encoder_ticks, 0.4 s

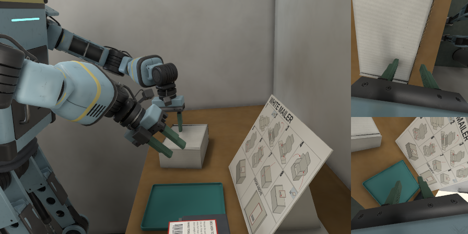R joints 92 48 -112 116 24 -58 27, 504 -207 163, 68 7 -73, 69 -39 61, 43. L joints 63 24 -69 82 57 -89 -50, 487 137 81, 2 0 -100, -98 20 -2, 57. Torso joints 512. Base. Camera 533 -913 497, -3 94 -33, 100 0 -9
3090,2593,769,3365,2327,1389,2356,43,2769,2323,1261,2980,2692,1039,1482,57,512,0,0,2048

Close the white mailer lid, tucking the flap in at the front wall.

3191,2593,708,3310,2516,1426,2091,43,2782,2325,1269,2990,2706,1013,1484,57,511,0,0,2048
